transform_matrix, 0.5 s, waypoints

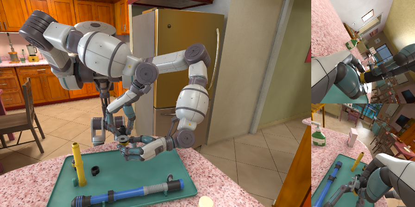R 620 139 230, 8 5 -100, -15 -99 -7, 21, tips 19 34 153, 30 72 154, 6 80 154. L 617 148 167, -50 -87 -4, -86 49 13, 18, tips 20 -38 152, 31 -86 155, 6 -68 150. Camera 1204 165 585, -91 17 -38, 17 98 2
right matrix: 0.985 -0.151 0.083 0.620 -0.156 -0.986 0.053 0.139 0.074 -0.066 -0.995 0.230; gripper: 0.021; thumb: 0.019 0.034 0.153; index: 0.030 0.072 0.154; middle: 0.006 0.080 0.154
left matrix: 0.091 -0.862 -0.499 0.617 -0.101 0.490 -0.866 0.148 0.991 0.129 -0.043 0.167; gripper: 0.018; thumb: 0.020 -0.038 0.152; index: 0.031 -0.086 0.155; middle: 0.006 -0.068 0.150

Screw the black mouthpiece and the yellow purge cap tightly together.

right matrix: 0.984 -0.157 0.080 0.620 -0.161 -0.985 0.055 0.138 0.070 -0.067 -0.995 0.229; gripper: 0.006; thumb: 0.029 0.068 0.141; index: 0.029 0.055 0.147; middle: 0.006 0.065 0.148
left matrix: 0.092 -0.865 -0.493 0.617 -0.100 0.485 -0.869 0.147 0.991 0.130 -0.042 0.165; gripper: 0.004
